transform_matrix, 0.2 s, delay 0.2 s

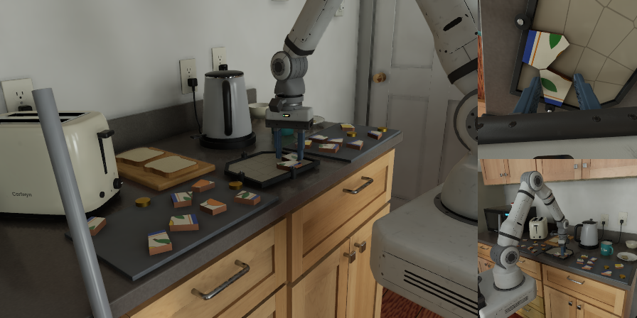R 517 18 33, 0 0 -100, 88 47 0, 46. Base. Camera -167 722 351, 75 -59 -32, -63 -78 -4
matrix: -0.473 0.881 -0.001 0.517 0.881 0.473 -0.003 0.018 -0.002 -0.002 -1.000 0.033; gripper: 0.046
base: 0.000 0.000 0.000

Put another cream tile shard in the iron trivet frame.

matrix: -0.469 0.883 0.000 0.512 0.883 0.469 -0.003 -0.015 -0.002 -0.002 -1.000 0.076
